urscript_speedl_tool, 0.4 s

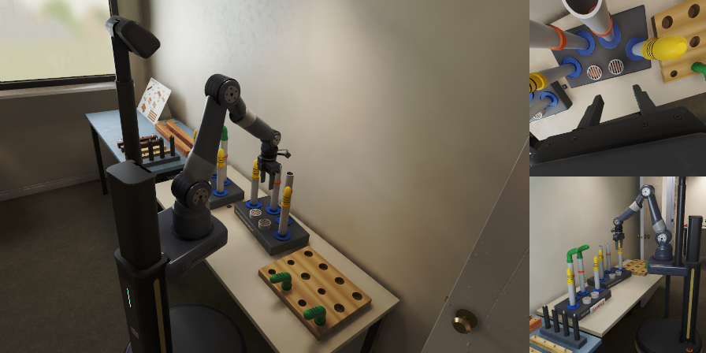R 72 774 1307, 2 100 1, 54 0 -84, 56. Base. Camera 1085, 4 49 87, 100 -8 0

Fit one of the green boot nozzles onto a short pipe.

speedl(in_tool([-0.068, 0.205, 0.083, 0.01, 0.02, -0.03]), a=5)
rq_move(126)
set_base([0.000, 0.000, 0.000])
